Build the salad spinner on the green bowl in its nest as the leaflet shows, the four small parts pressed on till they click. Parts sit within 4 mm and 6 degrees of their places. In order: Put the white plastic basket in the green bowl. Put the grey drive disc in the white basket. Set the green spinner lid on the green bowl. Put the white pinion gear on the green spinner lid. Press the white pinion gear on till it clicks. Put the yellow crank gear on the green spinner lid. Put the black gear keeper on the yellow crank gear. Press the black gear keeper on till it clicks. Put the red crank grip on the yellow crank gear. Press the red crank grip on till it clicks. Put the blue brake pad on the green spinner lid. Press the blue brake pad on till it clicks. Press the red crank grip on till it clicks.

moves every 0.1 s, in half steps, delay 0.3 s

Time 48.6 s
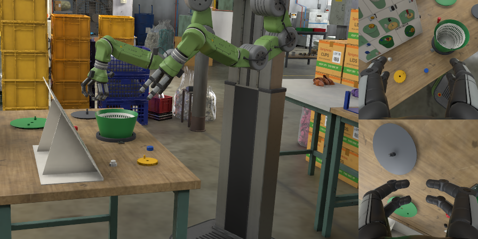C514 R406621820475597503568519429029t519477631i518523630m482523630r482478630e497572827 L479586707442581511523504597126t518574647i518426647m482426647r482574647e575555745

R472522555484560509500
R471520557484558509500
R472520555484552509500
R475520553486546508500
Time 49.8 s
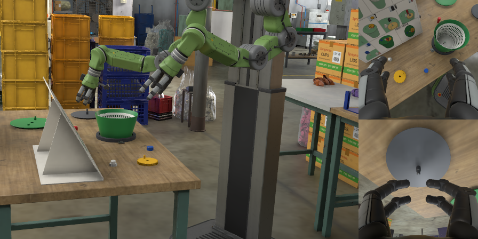C514 R392631845467594504489500401029t519477631i518523630m482523630r482477630e489574833 L479586707443581511523504597126t518574647i518426647m482426647r482574647e575555745

R503528497499500501500
R503536497t500501500i500499500m500498500r500502500
R503538497t500502498i500495498m500495498r500505498
R503532500t500499500i500499500m500499500r500502500
R503524500t500501499i500496499m500496499r500504499
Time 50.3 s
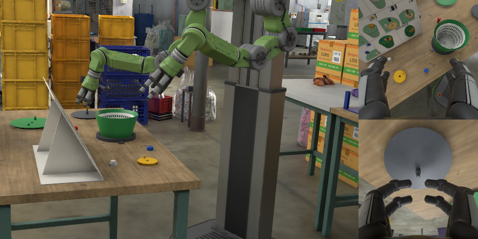C514 R392636845466594503489500401021t519482631i518519630m482519630r482481630e490575833 L479586707443581511523504597126t518574647i518426647m482426647r482574647e575555745

R503512500t500506497i500489495m500489495r500511495
Rt500501500i500498500m500498500r500502500
Ri500503502m500503502r500497502
Rt500497503
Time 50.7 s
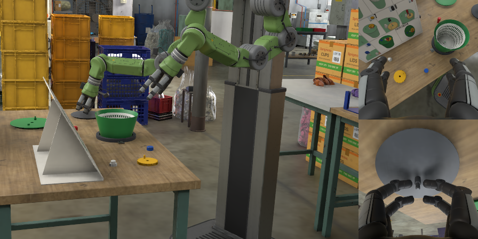C514 R392642845466594503489500401018t519482630i518516629m482516629r482484630e489576833 L479586707443581511523504597126t518574647i518426647m482426647r482574647e575555745

Rt500501502i500500502m500499502r500501502
R504498502t500505501i500496501m500496501r500504501
R506496503500502500500t500507500i500495500m500495500r500505500
R504496502t500506500i500495500m500495500r500505500
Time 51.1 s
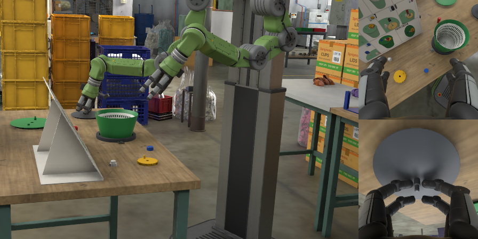C514 R392642845466594503489500401017t519483630i518516630m482516630r482484630e489576833 L479586707443581511523504597126t518574647i518426647m482426647r482574647e575555745

Rt500500499i500499500m500495500r500506500
Ri500499499m500495500
Rm500495500r500505500
Rt500503498i500495497m500497497r500503497
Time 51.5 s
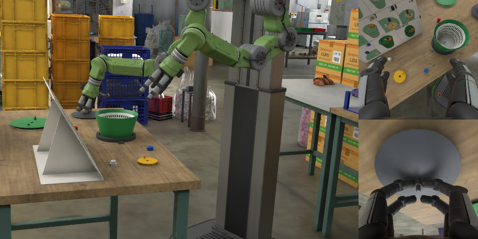C514 R392642845466594504488500401009t519488632i518513632m482510631r482490631e490576833 L479586707443581511523504597126t518574647i518426647m482426647r482574647e575555745

R503498500t500508496i500490495m500492494r500508494
Rt500511494i500485491m500488490r500513490
Ri500485491m500487491
Rt500510494i500484491m500487492
